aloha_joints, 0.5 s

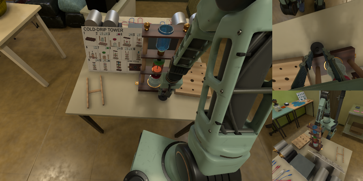R joints -25 26 -8 136 14 12 -11, 383 110 64, 13 3 -99, -27 96 0, 39. Torso joints 316. Base. Camera -16 156 696, 49 16 -86, 32 -95 0
[-0.432, 0.448, -0.136, 2.366, 0.246, 0.203, -0.200, 0.28, 0.316, 0.000, 0.000, 0.000]

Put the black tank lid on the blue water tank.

[-0.395, 0.494, -0.099, 2.366, 0.258, 0.155, -0.217, 0.28, 0.316, 0.000, 0.000, 0.000]
